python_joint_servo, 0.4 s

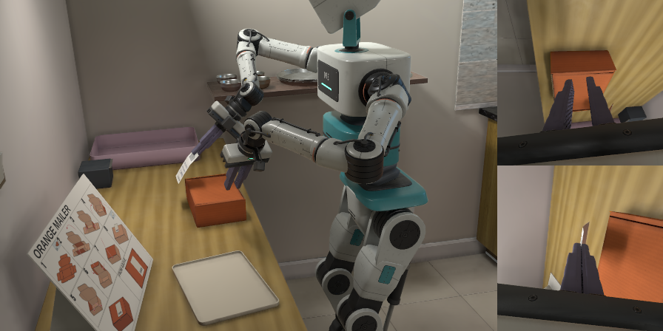R joints 109 30 -119 119 43 -68 13, 554 -99 985, 74 4 -67, -67 -4 -74, 0. L joints 60 57 -62 114 86 -64 -23, 471 127 951, 23 -54 -81, 95 29 8, 22. Torso joints 377. Base. Camera 657 1623 1554, -15 -93 -34, -98 17 -5
right.servo_j([1.894, 0.515, -2.074, 2.083, 0.746, -1.188, 0.234])
right.gripper.move(0.000)
left.servo_j([1.051, 0.989, -1.074, 1.994, 1.501, -1.120, -0.408])
left.gripper.move(0.022)
torso.move(0.377)
base.move(0.000, 0.000, 0.000)

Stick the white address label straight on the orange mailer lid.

right.servo_j([1.904, 0.366, -2.003, 2.130, 0.870, -1.297, 0.325])
left.servo_j([1.053, 0.987, -1.074, 1.993, 1.500, -1.122, -0.405])
